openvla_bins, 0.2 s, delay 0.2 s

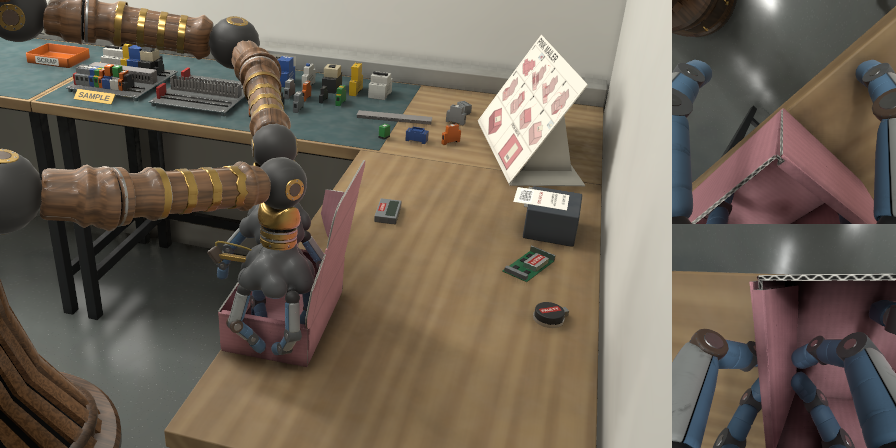R -105 201 1329, -6 94 33, 86 -11 49, 29, tips 0 -26 172, 24 1 170, 3 22 170, -21 -4 170. L -116 110 1521, -3 87 49, 25 -47 85, 195, tips 0 110 179, 110 0 179, 0 -110 179, -110 0 179. Base. Camera 1707, 2 -87 -49

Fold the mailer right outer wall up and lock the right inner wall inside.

128 126 127 131 129 127 18 128 128 128 128 128 128 128 128 128 128 128 128 128 128 128 128 128 128 242 128 128 128 128 128 128 128 128 128 128 128 128 128 128 128
